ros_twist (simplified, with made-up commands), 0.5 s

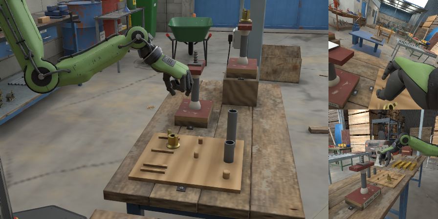R 565 -278 155, 21 16 -96, 78 -62 7, 18, tips 16 23 124, 16 70 125, 6 44 72, -10 41 65. Base. Camera 194 -1274 530, 28 88 -38, 95 -31 -1

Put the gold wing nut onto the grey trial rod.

twist: {linear: {x: -0.113, y: -0.120, z: -0.082}, angular: {x: -0.24, y: 0.03, z: 0.03}}
gripper: {position: 0.026}
thumb: {thumb_x: 0.000, thumb_y: 0.000, thumb_z: 0.000}
index: {index_x: -0.001, index_y: 0.000, index_z: 0.000}
middle: {middle_x: 0.000, middle_y: 0.000, middle_z: 0.000}
ring: {ring_x: 0.000, ring_y: 0.000, ring_z: 0.000}
cmd_vel: {linear: {x: 0.000, y: 0.000}, angular: {z: 0.000}}
